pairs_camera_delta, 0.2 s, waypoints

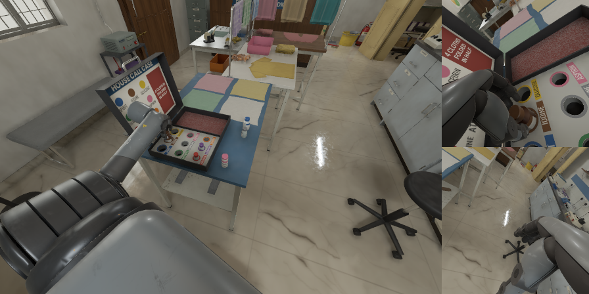R 402 149 225, 0 67 74, 58 -60 54, 96, tips 17 -13 122, 29 106 123, 6 107 125, -18 107 121. L -264 -70 799, 0 66 75, -5 75 -66, 42, tips 16 -18 124, 26 -76 125, 6 -76 125, -13 -40 66. Base. Head 35 49. Camera 637, 0 -66 -75

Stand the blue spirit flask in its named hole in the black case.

R: position x=+0 y=+0 z=+0 | L: position x=+2 y=-14 z=-16 grip=+6 thumb thumb_x=+1 thumb_y=+3 thumb_z=+0 index index_x=+0 index_y=-3 index_z=+0 middle middle_x=+0 middle_y=-3 middle_z=+0 ring ring_x=+0 ring_y=+0 ring_z=+0
